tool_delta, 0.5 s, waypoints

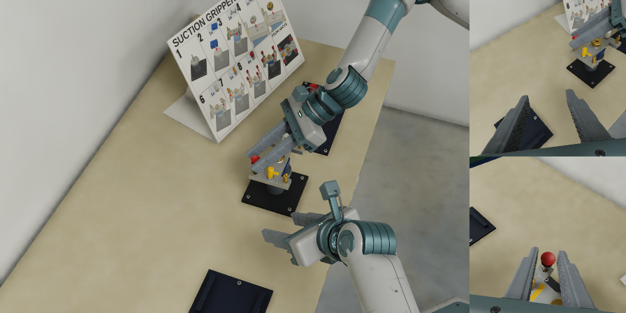R 52 1047 926, -70 69 -18, -24 0 97, 31. L 97 969 689, -41 68 61, 83 0 56, 58. Base. Camera 2062, 0 75 67, 100 -1 0

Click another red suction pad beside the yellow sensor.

R513501486500500500499 L500500500 B500500500
